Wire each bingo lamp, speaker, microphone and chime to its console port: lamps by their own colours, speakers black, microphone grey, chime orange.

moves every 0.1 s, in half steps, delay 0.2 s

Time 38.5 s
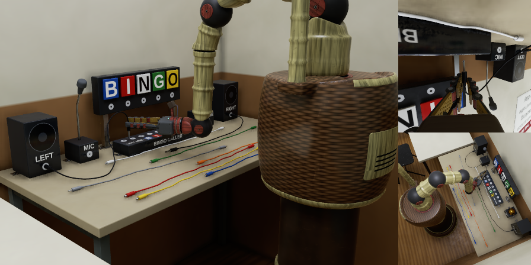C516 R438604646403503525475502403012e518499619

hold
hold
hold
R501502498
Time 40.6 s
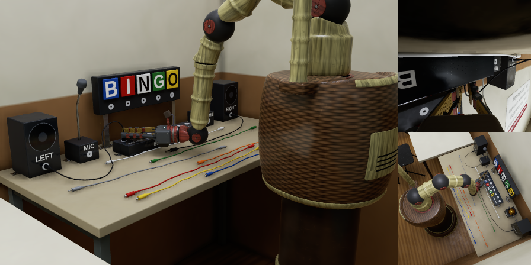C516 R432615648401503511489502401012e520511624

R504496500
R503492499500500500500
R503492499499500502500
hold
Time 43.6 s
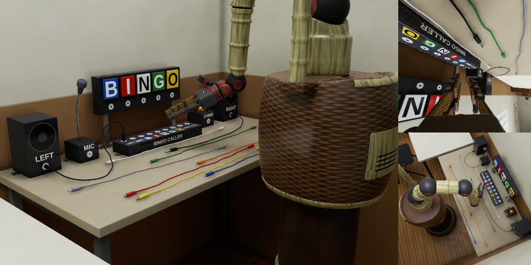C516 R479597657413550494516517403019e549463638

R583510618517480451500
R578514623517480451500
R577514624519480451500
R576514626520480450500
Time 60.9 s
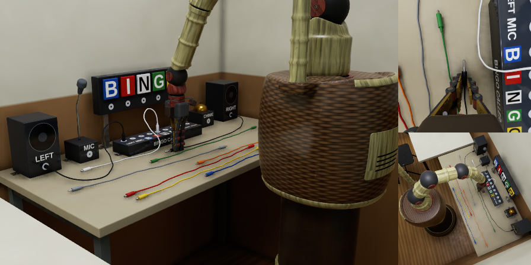C516 R480628652499600497432501573012e523468619

R508442506504496495500
R515428514510488489500
R522426524518480482500
R527430535530468475500
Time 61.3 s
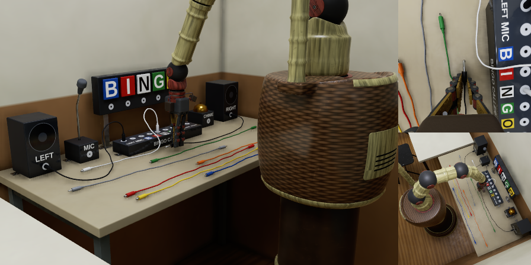C516 R481622653499600499431500572012e525463617

R533436543542458469500
R533440547549452468500
R532442549553450468500
R531450551555450469500
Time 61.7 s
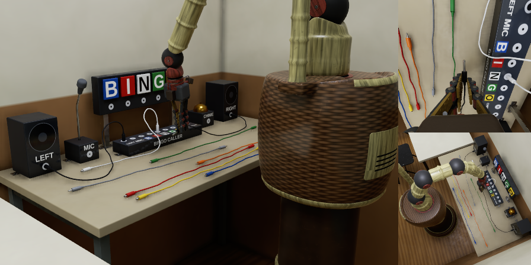C516 R486608659512597519417500556012e525453610

R527458555557450470500
R521474561559452471500
R515486565559452475500
R511500568561454485500
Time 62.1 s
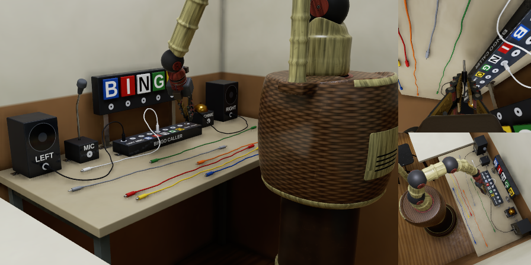C516 R492598670518579558403505524012e528454600

R509508569562454497500
R506514565561456507500
R503516562557460519500
R500516560549466524500e503610572
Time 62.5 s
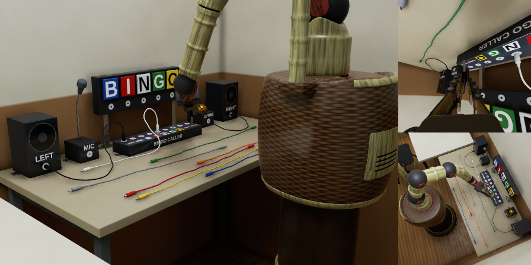C516 R494598682505552585401513499012e532471599

R498514559540470522500
R492512563530480517500
R491508560520488514500
R489504555
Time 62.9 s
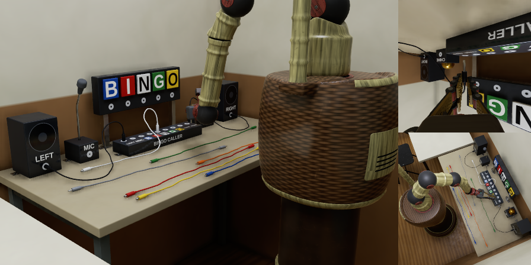C516 R494602697475513596403505475012e535492610

R489502546
R492500534502500501500
R496500522
R499498511
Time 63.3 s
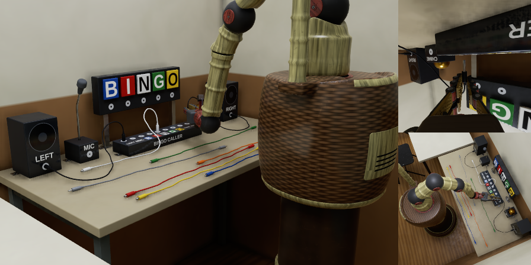C516 R491604709470503595405501470012e537503617

hold
hold
hold
R503504499500498500500
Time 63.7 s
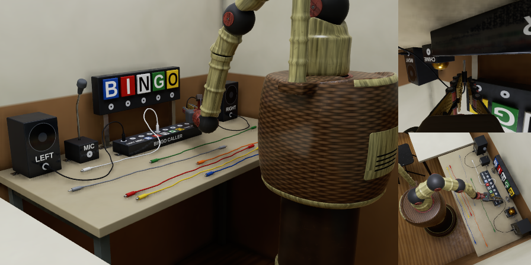C516 R490604712470502595405501470012e537504618

R503510499
R503514499
R503512499
R503518499500504500500
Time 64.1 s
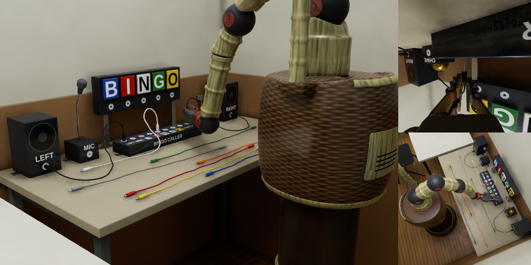C516 R490606712469503595405502469012e537506619

R504522497498508499500
R503526495496510500500
R503524495496508500500
R505526494496508500500
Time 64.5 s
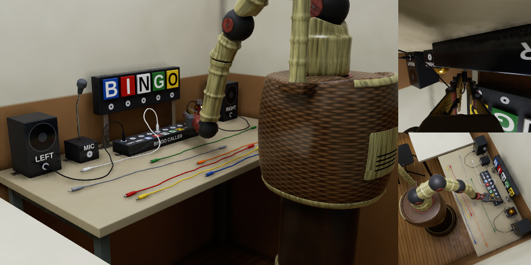C516 R490610712472502596404502472012e536510619

R506528492494506499500
R506530492494506499500
R507526490494504499500
R507520490494506499500
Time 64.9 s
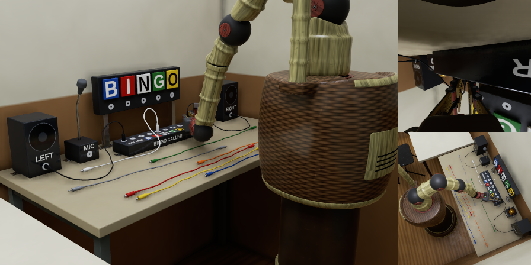C516 R490613712478503597403501478012e533514618

R507520490494506499500
hold
hold
R505510494496500498500
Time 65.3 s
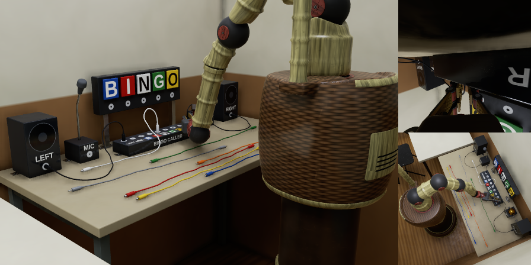C516 R490614712482503598402501482012e532516617

R504502497498500499500
R503498499500500500500
R501494498
R500492500
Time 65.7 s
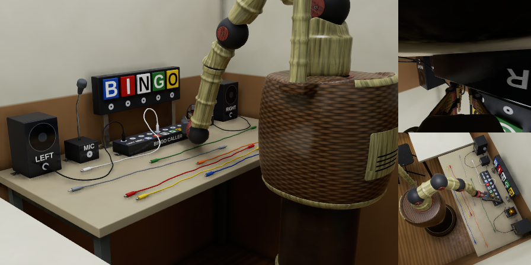C516 R490615712483502599401501483012e531516617

hold
R501492498502500501500
hold
hold
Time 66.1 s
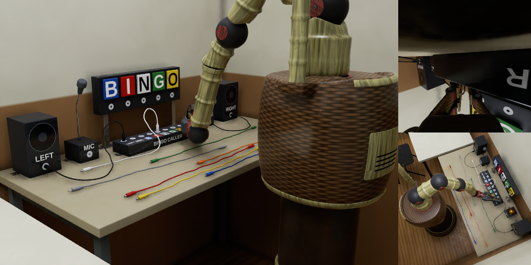C516 R490614712483503599401502483012e531516616

R502492501501500503510
hold
hold
hold
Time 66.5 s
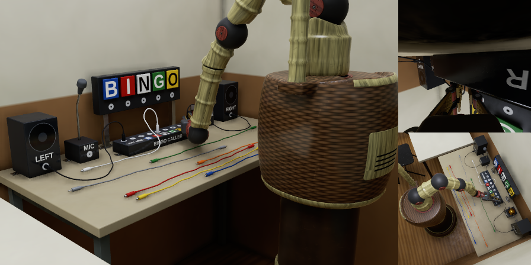C516 R490615712483502599401502483012e531516616

hold
hold
hold
R504498497
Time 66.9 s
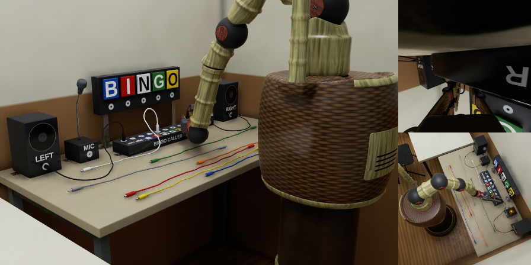C516 R489614712483501599401501483022e531516616

hold
hold
hold
R504496493
R506494483
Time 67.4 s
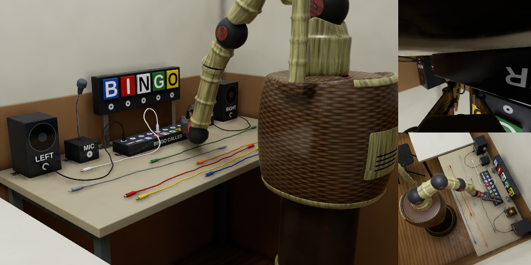C516 R489614712483502599401501483022e531516616

R509490464497500501500
R511484450493502501500
R514472429485506504500
R516460417476512508500
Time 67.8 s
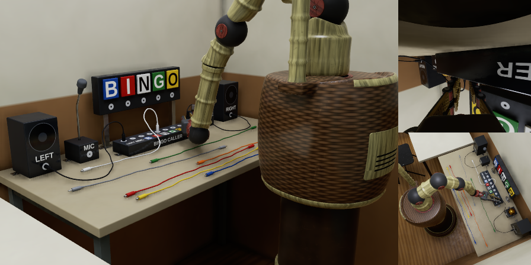C516 R490613707483503599401501483022e531514615

R513452409465516512500
R511448405455520514497
R505450398448522515500
R498452390444526515500
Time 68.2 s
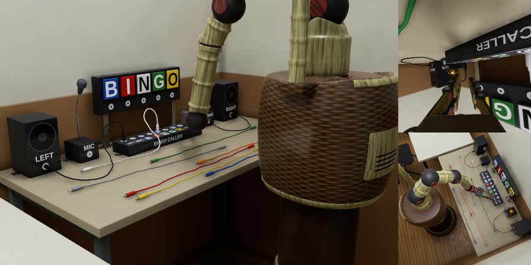C516 R493606689490522597401492492022e528495605

R485464384440528518500
R468476378438528519500
R456492376436528518500
R441502378436528518500
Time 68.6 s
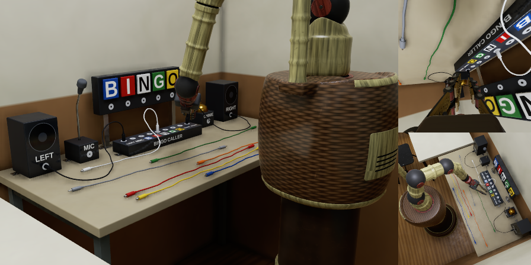C516 R492598666502557582403482515019e528464593

R433512387436526518500
R427520398440524518500
R430524410445522518500
R442526427453518515500
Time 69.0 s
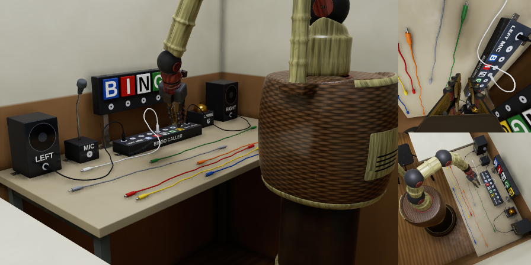C516 R480599642505587549410483540019e524448588

R454524440458516513500
R461526443463514513500
R462528446465514512500
R467532448465514512500
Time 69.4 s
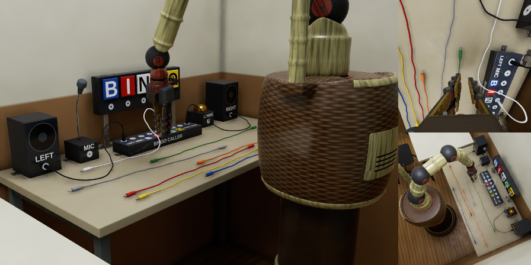C516 R468605627501598519418490556019e515445593

R470532456468512511500
R478528467475510510500
R486518478483506507500
hold
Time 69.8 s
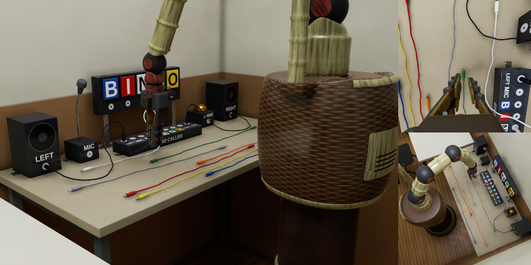C516 R461612617496600498424498565019e509449598

hold
Re468496520
Re468496520
hold
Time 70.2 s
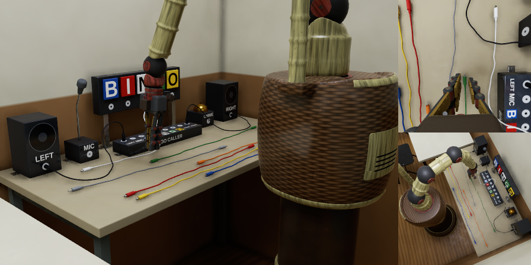C516 R460614615493600493425500566019e509452599

Re466496519
R502498501
Re468496520
Re468492520
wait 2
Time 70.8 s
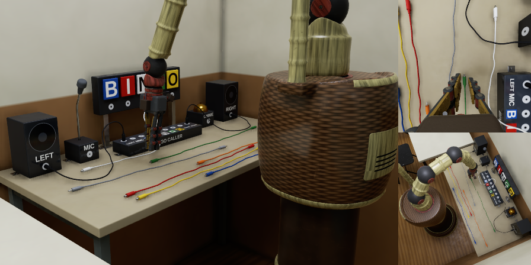C516 R460614615493599493425500566019e509452599

R511508510501502498500
R518520518504502495500
R524536523505500494500
R524544523507500495500
R519546516506500496500
R511538505
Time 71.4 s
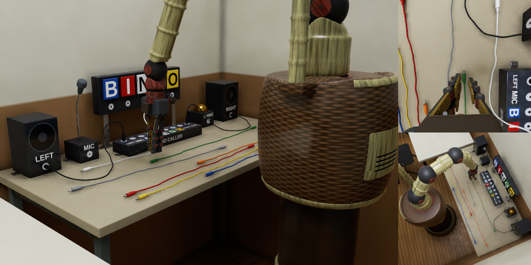C516 R462619618496600495426500567019e508455601

R504526500
R504516497500500500500
hold
R503508499500500500481
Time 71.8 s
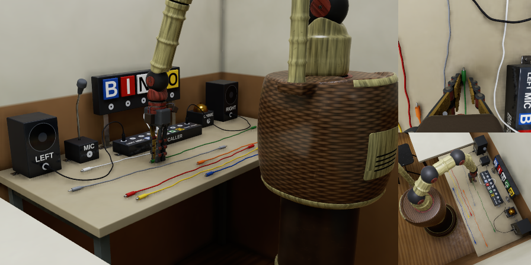C516 R464627620498600497426500567019e505462603

hold
hold
hold
hold
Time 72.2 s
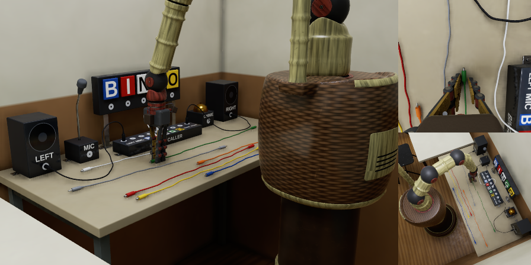C516 R464627620499600498426501567019e505463603

hold
hold
hold
hold
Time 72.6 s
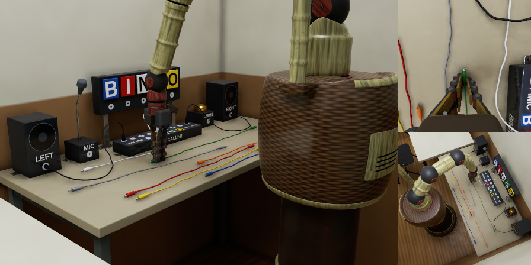C516 R465628620499600497426501567011e505463603

hold
hold
hold
R498496504
